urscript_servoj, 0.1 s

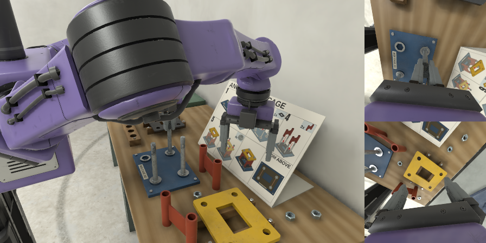R joints 142 53 37 101 89 93 -36, 500 -315 231, 0 0 -100, 64 -77 0, 94. L joints 111 26 65 102 -50 -85 -1, 467 61 135, 0 0 -100, 100 -10 0, 15. Torso joints 744. Base. Camera 145 -677 538, 41 80 -43, 89 -46 -1
servoj([2.4867, 0.9186, 0.6394, 1.7699, 1.5619, 1.6304, -0.6323]) # right
rq_move(0) # right
servoj([1.9337, 0.4566, 1.1289, 1.7884, -0.8691, -1.4811, -0.0250]) # left
rq_move(213) # left
set_torso([0.744])
set_base([0.000, 0.000, 0.0000])

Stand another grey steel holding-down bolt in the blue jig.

servoj([1.9218, 0.4533, 1.1213, 1.7864, -0.8869, -1.4651, -0.0278]) # left
rq_move(254) # left
set_base([0.000, 0.000, 0.0004])
